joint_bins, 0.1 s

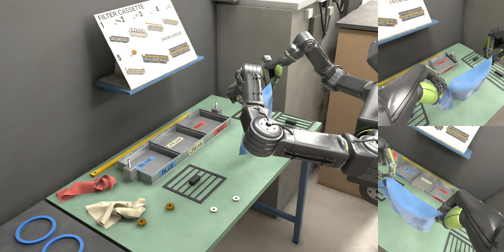R joints 76 43 -36 112 69 -103 56, 484 -178 286, 1 26 -96, 100 2 1, 0, tips 15 40 125, 22 49 125, 6 48 125, -10 43 56, -22 42 51. L joints 108 35 -85 96 95 -61 55, 511 10 289, -14 -41 -90, -94 33 0, 0, tips 16 -46 121, 24 -56 125, 6 -54 124, -10 -43 56, -22 -42 51. Torso joints 364. Base. Camera -14 1237 915, 48 -74 -48, -85 -52 -5

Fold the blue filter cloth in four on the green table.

134 129 124 125 130 127 126 0 128 128 128 128 128 128 128 128 128 128 128 128 128 128 128 129 128 127 131 124 129 139 0 128 128 128 128 128 128 128 128 128 128 128 128 128 128 128 126 128 128 128
